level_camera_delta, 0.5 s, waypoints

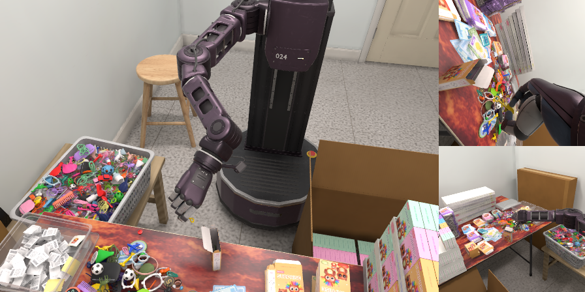R -80 601 438, -56 82 -11, -10 -20 -97, 4, tips 15 25 91, 16 47 93, 6 37 56, -8 35 50, -18 34 46. Camera 728, 1 67 74, 100 -1 0

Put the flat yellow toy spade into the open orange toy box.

R537470480510479564496t500502499i501496498m500500500r500500500l500500499
